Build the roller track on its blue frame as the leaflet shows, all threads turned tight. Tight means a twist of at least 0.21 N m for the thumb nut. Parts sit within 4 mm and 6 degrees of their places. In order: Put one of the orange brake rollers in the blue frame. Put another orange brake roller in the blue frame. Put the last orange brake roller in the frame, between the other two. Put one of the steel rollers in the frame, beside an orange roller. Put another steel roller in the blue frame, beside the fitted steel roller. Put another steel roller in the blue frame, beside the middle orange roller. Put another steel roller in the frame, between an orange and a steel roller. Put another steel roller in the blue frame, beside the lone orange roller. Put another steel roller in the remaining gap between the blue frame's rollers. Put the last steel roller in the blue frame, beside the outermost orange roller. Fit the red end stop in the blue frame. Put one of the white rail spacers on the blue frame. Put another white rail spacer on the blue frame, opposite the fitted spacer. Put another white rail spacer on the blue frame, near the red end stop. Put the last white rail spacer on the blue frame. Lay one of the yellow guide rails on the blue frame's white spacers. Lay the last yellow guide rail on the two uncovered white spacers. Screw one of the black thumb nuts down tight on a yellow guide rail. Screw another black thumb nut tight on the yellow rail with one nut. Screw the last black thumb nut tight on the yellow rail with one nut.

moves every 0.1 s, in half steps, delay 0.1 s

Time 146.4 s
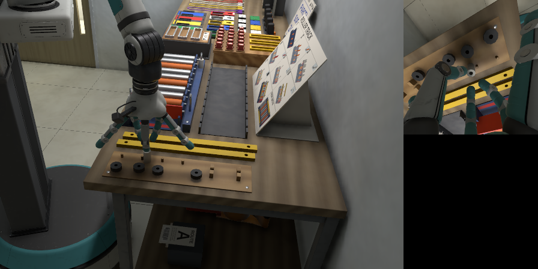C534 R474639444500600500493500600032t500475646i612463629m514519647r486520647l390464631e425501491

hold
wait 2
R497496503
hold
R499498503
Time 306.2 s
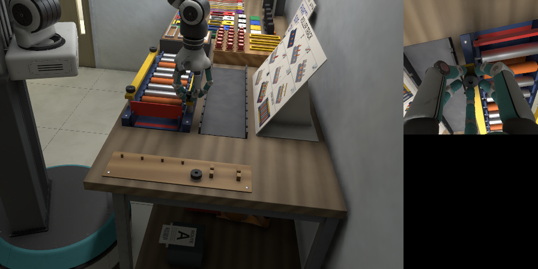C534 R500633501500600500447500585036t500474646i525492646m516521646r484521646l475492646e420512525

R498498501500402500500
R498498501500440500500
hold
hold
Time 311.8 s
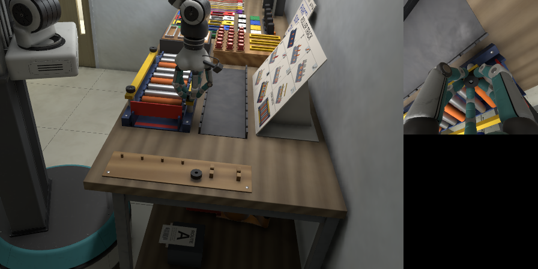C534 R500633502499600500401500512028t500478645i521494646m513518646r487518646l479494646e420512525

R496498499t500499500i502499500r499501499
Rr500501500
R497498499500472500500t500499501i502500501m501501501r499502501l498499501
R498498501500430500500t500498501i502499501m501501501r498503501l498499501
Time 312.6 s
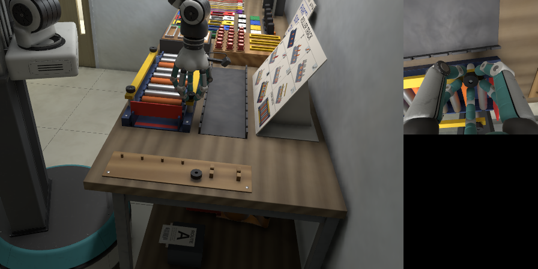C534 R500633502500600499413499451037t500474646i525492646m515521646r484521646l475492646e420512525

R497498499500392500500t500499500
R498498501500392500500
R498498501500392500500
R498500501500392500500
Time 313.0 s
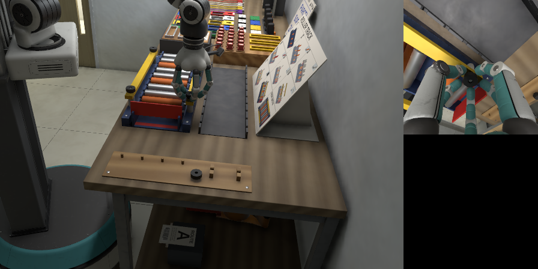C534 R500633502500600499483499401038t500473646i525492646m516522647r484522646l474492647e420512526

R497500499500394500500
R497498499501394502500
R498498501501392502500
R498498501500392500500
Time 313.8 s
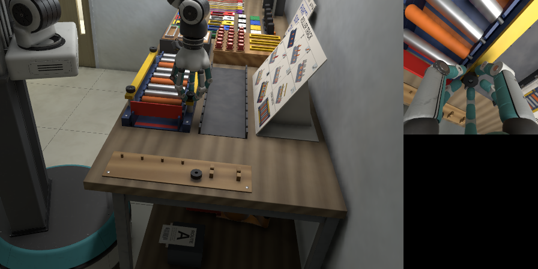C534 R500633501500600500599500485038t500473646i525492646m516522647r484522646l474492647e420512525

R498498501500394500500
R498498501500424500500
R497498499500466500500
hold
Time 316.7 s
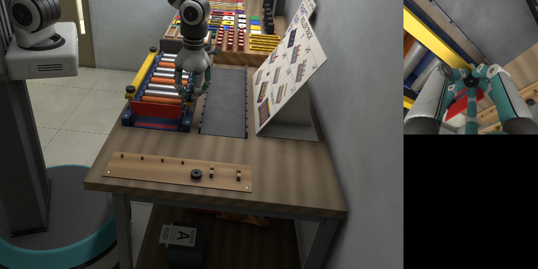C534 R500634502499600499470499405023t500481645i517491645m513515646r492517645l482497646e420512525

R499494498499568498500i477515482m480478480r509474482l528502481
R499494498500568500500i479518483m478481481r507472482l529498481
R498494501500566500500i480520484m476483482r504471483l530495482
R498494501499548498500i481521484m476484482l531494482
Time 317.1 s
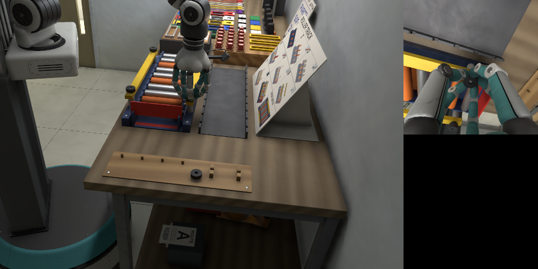C534 R500634502499600500428499430022t500481645i515488644m515511645r495518645l481500645e420512525

R498494501499522498500i481522483m475484481r503470482l531493481
hold
Ri481524483r502469482l532492481
Rm474485482l532491481
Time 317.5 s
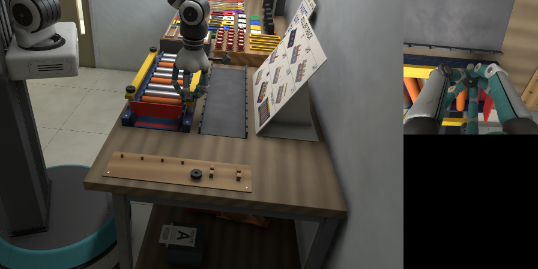C534 R500634502500600500419500441022t500481645i515489644m515512645r494518645l481499645e420512525

Ri482526482r501468481l532490480
hold
R498492501
Rr504469481l532499480
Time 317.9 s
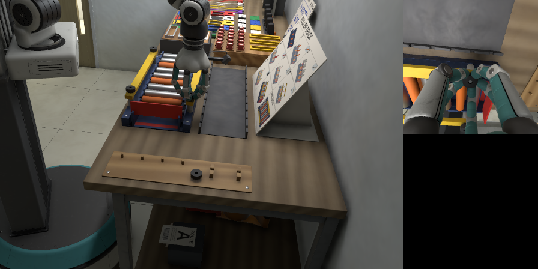C534 R500634501500600500419500441022t500481645i517495645m510515645r490517645l482490646e420512525

R497492503i480518483m480482482l531505479
hold
Rr505469480l531506479
R498498501500500500500
Rm482482483l531507479
Ri481517484m482481483l531508479
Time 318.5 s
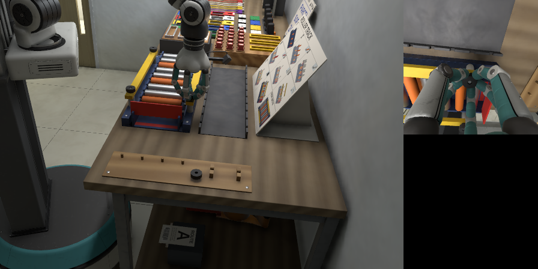C534 R500634501500600500420499440022t500481645i517496644m509515645r489517645l481490646e420512525

hold
R498498501500500500500i481516485m483481483r505468480l531509479
hold
Ri481515485l530510479
hold
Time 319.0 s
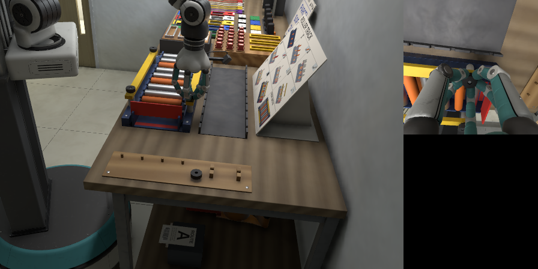C534 R500634501499600500421499438022t500481645i516496644m509516645r488516646l481491646e421512525

Rt500516491i483512488m486483487r510473482l526510483
Rt500507497i493505496m494493495r502487494l512504494
Rt500499500i500501500m499500500r500499500l500499500
Ri501500500m500501500r499500500
Rr499500500l500499500
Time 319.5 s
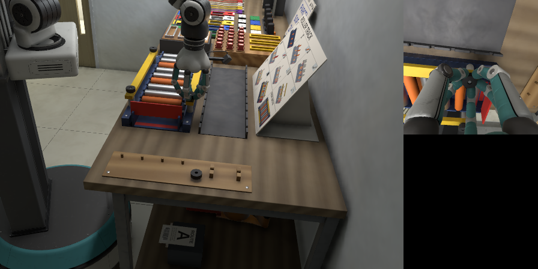C534 R500634501499600500421499439025t500480646i517494645m510516646r488518646l479491647e421512525

Rt500500499i501501499m500500499l500500499
Rt500498499i502500499m501501499r498500499l499499499
Rt500494500i507499500m504506499r496503499l494498499
Rt500492501i509497501m506507500r495504500l493499500
Rt500495502i507497502m505505501r496504501l495501500
R497496499t500498501r498502501
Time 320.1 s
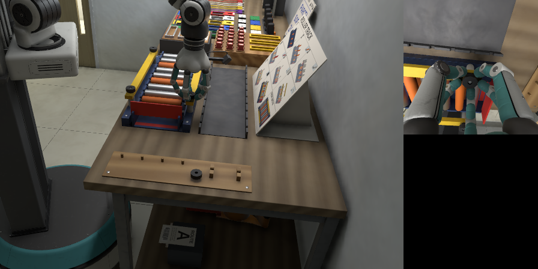C534 R500634501499600500420499440035t500474645i523493645m513521645r485521645l475489646e421512525

R498478501500504500500
R496456501l500501500
R499458484500480500500
R501478458500450500500
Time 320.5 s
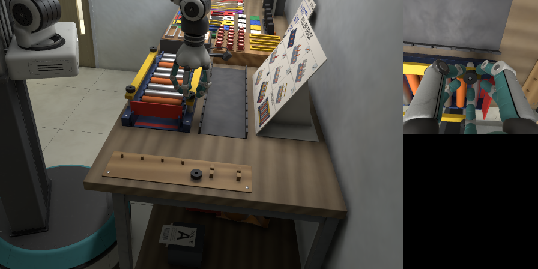C534 R500628501500600499420499440041t500472646i527491646m516523646r483523646l473491646e418511526

R504494440500434500500
R505496436500428500500
R503498436500426500500
R503498436500426500500
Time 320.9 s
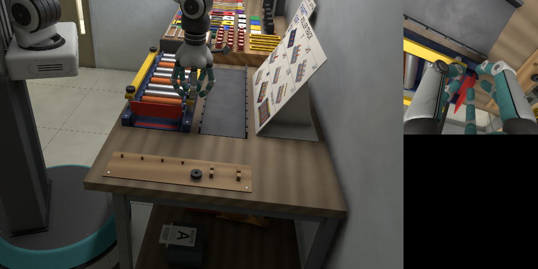C534 R501627490500600499452499412041t500472646i527491646m516523646r483523646l473491646e419512522

R504498438500428500500
R504498438500428500500
R504498438499426498500
R504498438499426498500
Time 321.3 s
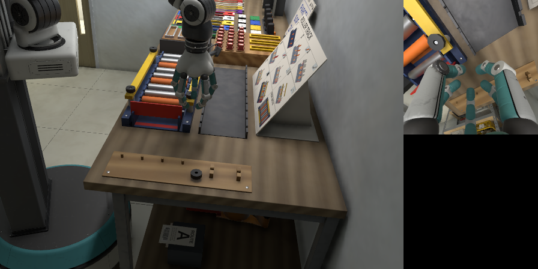C534 R503627475500600500510500401041t500472646i527491646m516523646r483523646l473491646e422516515

R504498438500428500500
R504498438500428500500
R504498438500426500500
R504498438497426499500
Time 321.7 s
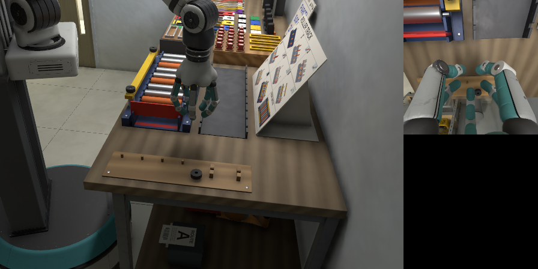C534 R504627462500600500560500420041t500472646i527491646m516523646r483523646l473491646e425521508

R504498438498428501500
R504498438500428500500
R504500438500426500500
R504502438499426498500
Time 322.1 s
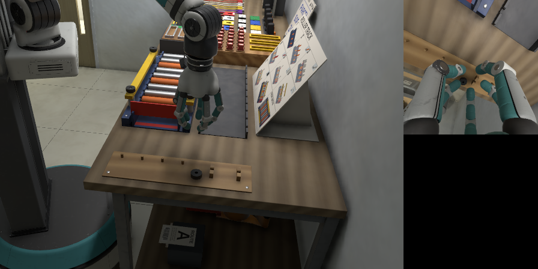C534 R505627448500600501593500462041t500472646i527491646m516523646r483523646l473491646e428526501

R504508438499428498500
R504518440500428500500
R502538447498436501500
R503558455497446499500
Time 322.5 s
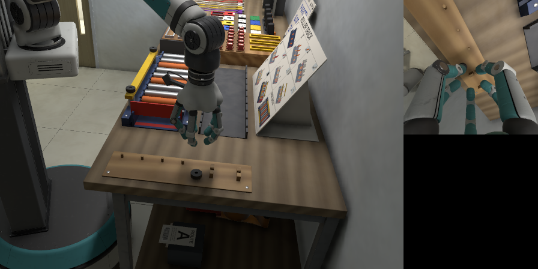C534 R506630435500600501599500514041t500472646i527491646m516523646r483523646l473491646e432535494

R500562473499466498500
R499556490499486498500
R498534501
R497512503498500501500
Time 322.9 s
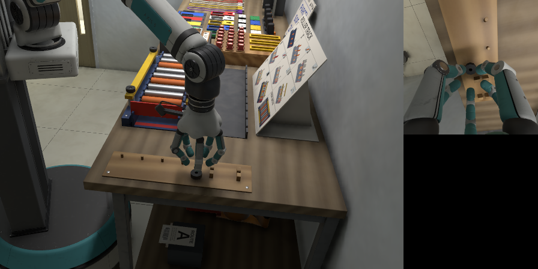C534 R507642430500600501594499534041t500472646i527491646m516523646r483523646l473491646e434541490

hold
hold
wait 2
R498498501
R499500503
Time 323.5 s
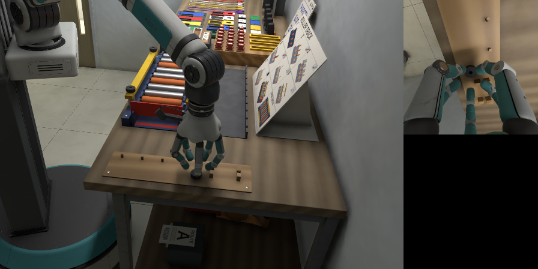C534 R507644430500600500594500534041t500472646i527491646m516523646r483523646l473491646e434541490

hold
hold
hold
R498516501
R496534501
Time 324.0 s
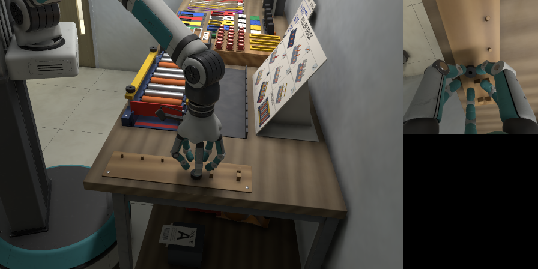C534 R507644430500600500594500534041t500472646i527491646m516523646r483523646l473491646e434542490

R496538501
R498528501
R498514501
hold
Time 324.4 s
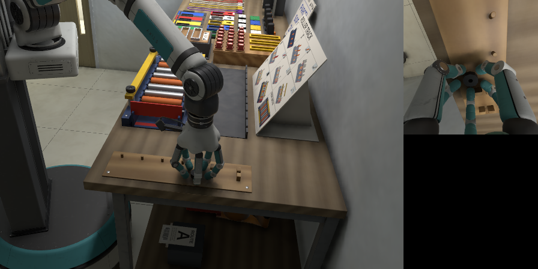C534 R507652430500600500594500534041t500472646i527491646m516523646r483523646l473491646e436545489

R496498501
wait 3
Rt500503500i497501500m499498500r502498500l503501500
Rt500504500i494502500m497495500r504495500l506502500
Rt500504500i496501500m495492500r503496500l506502500
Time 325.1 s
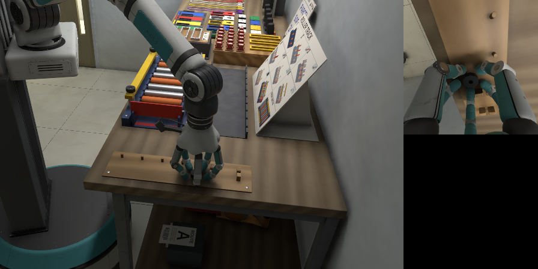C534 R507652430500600500594500534039t500473646i526492646m516523646r484522646l474491646e436545489

Rt500504500i496501500m498497500r503496500
Rt500504500i496501500m498496500r503496500l505502500
Rt500504500i496501500m499498500
Rt500502499i496501498m497496498r503496498l504501498
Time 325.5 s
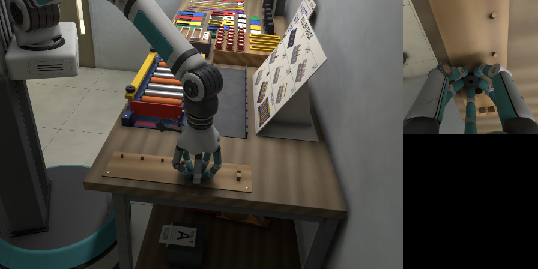C534 R507652430500600500594500534027t500478646i521493647m513517646r487518647l480493647e436545489

Rt500509495i486505492m491488492r509488492l514504492
Rt500515491i478508486m486481486r514481485l522507486
Rt500515491i478508486l522507486
R499486503t500516491i477508485m486481485r515481485l523507485
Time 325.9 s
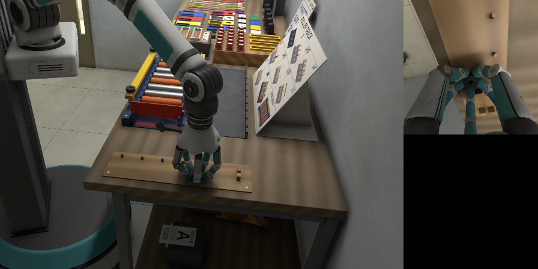C534 R507652430500600500594500534023t500480645i519493645m511515645r488515645l482494645e436545489

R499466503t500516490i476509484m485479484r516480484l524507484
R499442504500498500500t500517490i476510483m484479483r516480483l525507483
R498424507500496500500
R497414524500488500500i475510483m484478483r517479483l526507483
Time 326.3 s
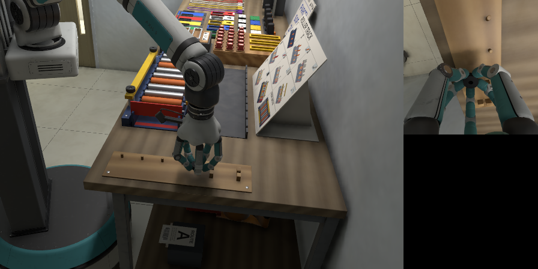C534 R507644431500600500594500535022t500481645i518493645m511515645r488515645l482495645e435542490

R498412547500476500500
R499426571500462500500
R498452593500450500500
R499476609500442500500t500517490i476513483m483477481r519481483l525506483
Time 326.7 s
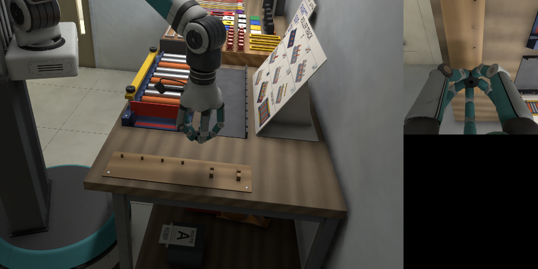C534 R507628442500600500584500554018t500483644i515491644m511514645r488511644l485496644e430531497

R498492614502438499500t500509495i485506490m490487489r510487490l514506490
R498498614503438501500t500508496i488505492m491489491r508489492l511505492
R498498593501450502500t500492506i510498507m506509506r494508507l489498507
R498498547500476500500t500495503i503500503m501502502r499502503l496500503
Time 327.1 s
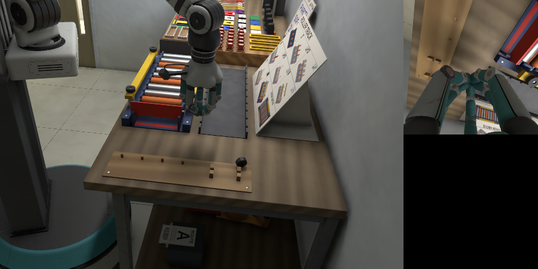C534 R507626466500600500552500585004t500489641i509496641m506507641r495507641l492497640e427521509

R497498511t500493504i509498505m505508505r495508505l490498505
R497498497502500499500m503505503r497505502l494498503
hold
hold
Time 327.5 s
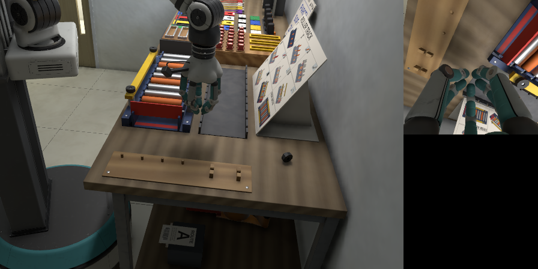C534 R507626469500600500547500588021t500481646i517494646m511515647r490515646l483494646e426519512

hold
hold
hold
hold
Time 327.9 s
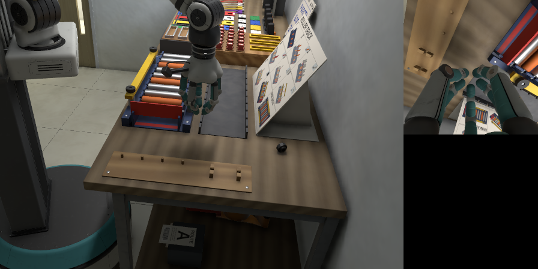C534 R507626469500600500547500588022t500481646i518494646m511515647r489516646l482494647e426519512

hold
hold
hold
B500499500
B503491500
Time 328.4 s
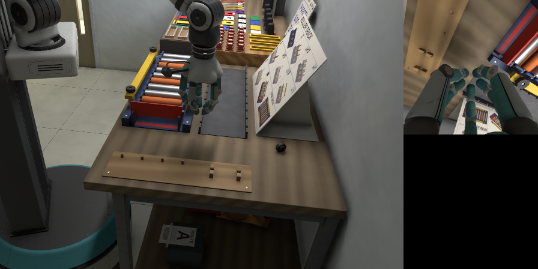C534 R507626469500600500547500588022t500481646i518494646m511515647r489516646l482494647e426519512

B509476500
B514462500
B517452500
B518449500
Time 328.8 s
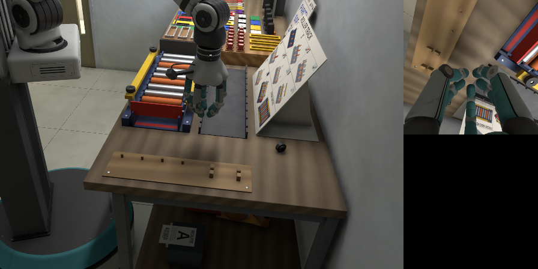C534 R514626459500600500547500588022t500481646i518494646m511516647r489516646l482494647e435520500

B517451500
B514460500
B510474500
B504490500
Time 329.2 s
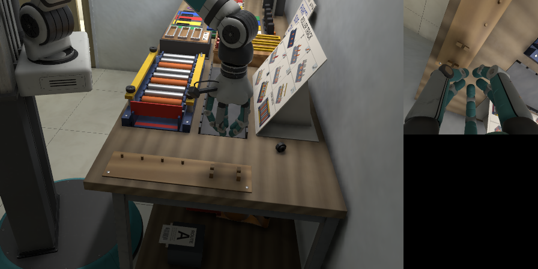C534 R526626442500600501547499588022t500481646i518494646m511516647r489516646l482494647e445519485

hold
hold
hold
hold
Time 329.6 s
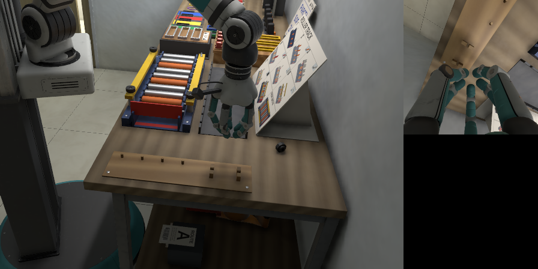C534 R526625442500600500547500588022t500481646i518494646m511516647r489516646l482494647e445519485

hold
hold
hold
R516498512500494500500t500498500i502500500m501502500r499502500l498499500
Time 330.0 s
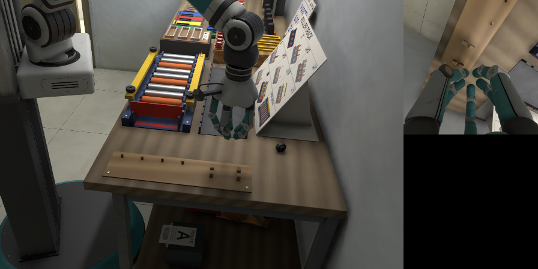C534 R527626442500600500547500588022t500481646i518494646m511516647r489516646l482494647e445519485

R536498522500488500500t500495500i505498500m504504500r496504500l495498500
R556498531500484500500t500492500i508497500m505507500r495507500l492498500
R570498537500480500500t500490500i510497500m506508500r494508500l490497500
R583500545500476500500
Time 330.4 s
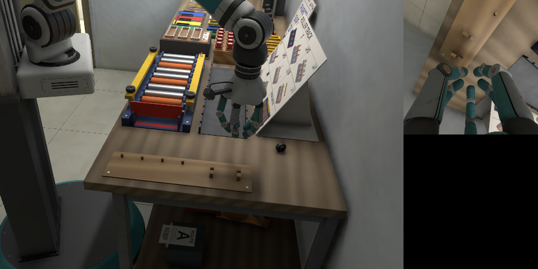C534 R536626446500600500539500592034t500475646i524492646m515520647r485520646l477492646e452524486

R591502551499474498500
R595508554499472498500
R591520551499472498500
R576540543499478498500
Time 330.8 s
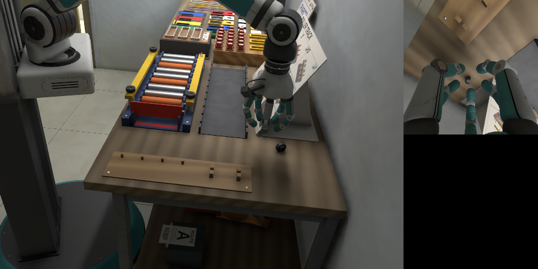C534 R553627456499600500522500597045t500469646i529491646m518525647r482525646l471490647e462533488

R556556531499484498500
R531560518499490498500
R511554507
R501530502
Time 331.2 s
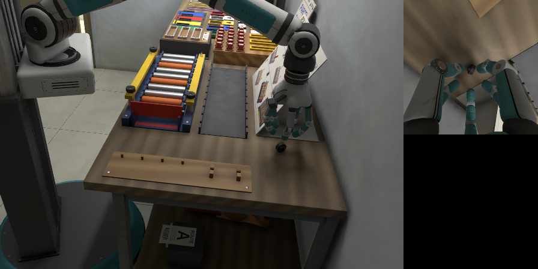C534 R566638463499600500509501600046t500469646i530491646m518525647r482525646l471490647e472547490

R498510501502500499500
hold
hold
R501508497
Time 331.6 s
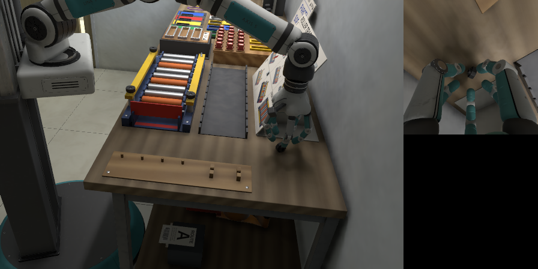C534 R567642463500600500509500600046t500469646i530491646m518525647r482525646l471490647e473550489

R506520494
R505526494
R501524497
R497520499
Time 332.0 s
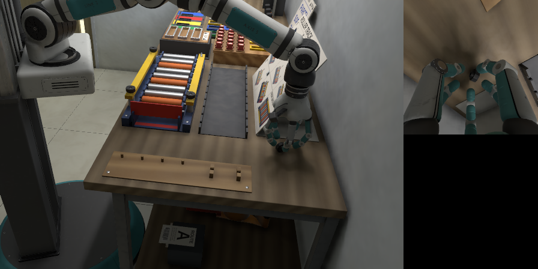C534 R568646462500600500509500600046t500469646i530491646m518525647r482525646l471490647e474553489

R499514498
R500504494
R503498489
R503498484
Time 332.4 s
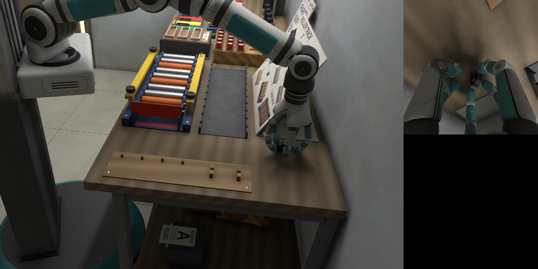C534 R568650461500600500509500600046t500469646i530491646m518525647r482525646l471490647e475555488

R503498484
R504498486
R503496489
R501492491
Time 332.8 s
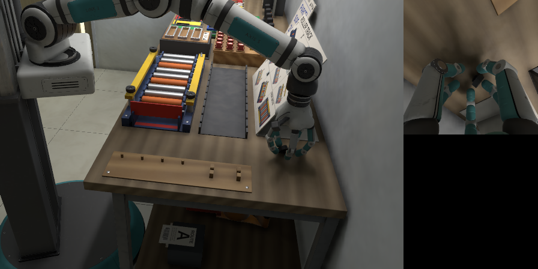C534 R570649458500600500509500600046t500469646i530491646m518525647r482525646l471490647e476558486

R499486496
R495484504
R490484507
R488490508
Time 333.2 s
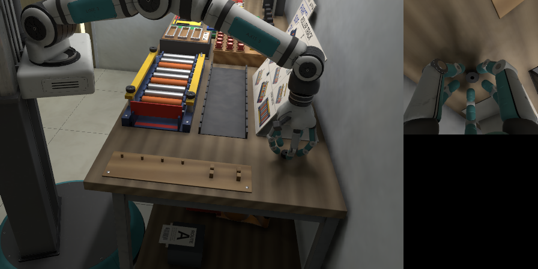C534 R570648457500600500509500600046t500469646i530491646m518525647r482525646l471490647e476558486

R490496507
hold
R494498502
hold
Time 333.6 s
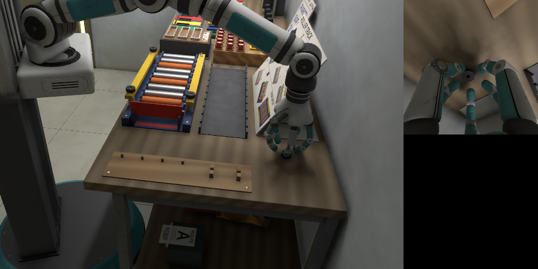C534 R568647458500600500509500600046t500469646i530491646m518525647r482525646l471490647e475555487

hold
R504498501t500501500i499500500m499498500r501499500l501501500
R508500500i497501499m498497499r501498499l503501499
R506504500t500507497i490503496m493491495r506492496l510503496
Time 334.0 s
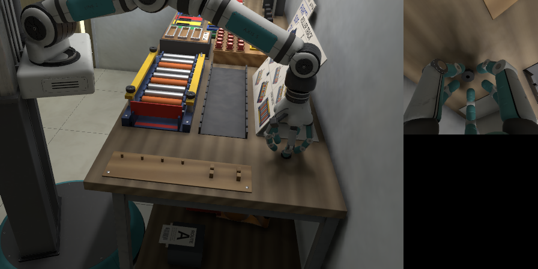C534 R568647458500600500509500600045t500469646i530491646m518525647r482525646l471490647e475555487

R504506501t500502500i498500500m500499500r501499500l502500500
R503510501t500504499i495502498m496495498r503495498l506502498
R498516501t500497501i503499502m503504502r498503502l496499502
R498520501t500499501
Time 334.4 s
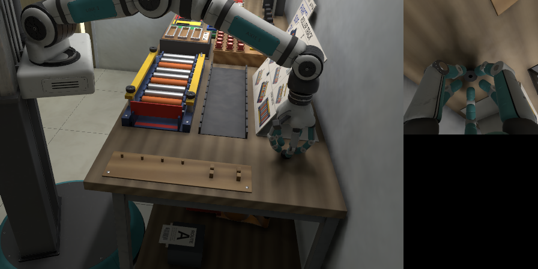C534 R570649458500600500509500600036t500473645i524492645m515520645r485521645l476492645e476558487

R498520501t500498501m503504502r498503502l496499502
R498512501
hold
hold
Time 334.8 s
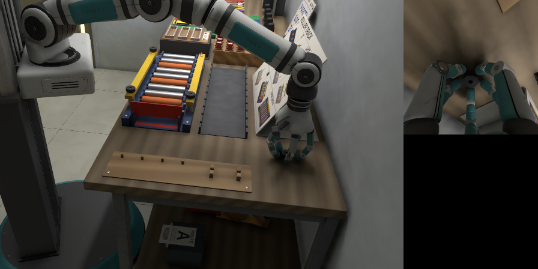C534 R570653458500600500509500600041t500472646i526492646m517523646r484523646l473491647e477560486

Rt500501500i499500500m499499500r501499500l502500500
Rt500505500i496501500m497496500r503496500l505502500
Rt500508500
Rt500504500i496501500m497496500r503496500l505502500
Rt500504500i496501500m497496500r503496500l505502500
